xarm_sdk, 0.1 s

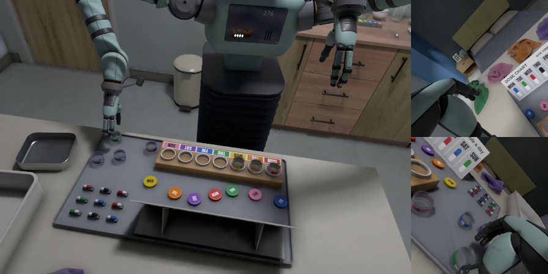R 354 -437 64, 0 0 -100, 99 -15 0, 44, tips 13 11 105, 18 68 106, 3 68 105. L 474 107 391, 0 0 -100, -100 0 0, 81, tips 13 10 103, 18 -89 104, 3 -90 105. Base. Camera 1042 -196 721, -71 5 -70, 0 100 7
right.set_servo_cartesian([354.1, -437.0, 64.3, 179.9, 0.0, 81.3])
right.set_gripper_position(468)
right.move_thumb(12.9, 10.9, 104.7)
right.move_index(17.7, 67.5, 105.6)
right.move_middle(3.4, 68.2, 105.2)
left.set_servo_cartesian([473.5, 106.7, 390.9, 179.9, 0.0, -90.0])
left.set_gripper_position(850)
left.move_thumb(12.7, 10.3, 103.3)
left.move_index(17.8, -89.0, 104.3)
left.move_middle(3.4, -89.5, 105.2)
base.move(0.0, 0.0, 0.0)

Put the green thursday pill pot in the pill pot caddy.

right.set_servo_cartesian([355.3, -435.8, 45.5, 179.8, 0.0, 81.2])
right.set_gripper_position(406)
right.move_thumb(12.9, 14.9, 104.7)
right.move_index(17.8, 64.5, 105.6)
right.move_middle(3.4, 67.2, 105.2)
left.set_servo_cartesian([473.7, 106.5, 390.8, 179.9, 0.0, -90.0])
base.move(-0.1, -0.1, 0.0)
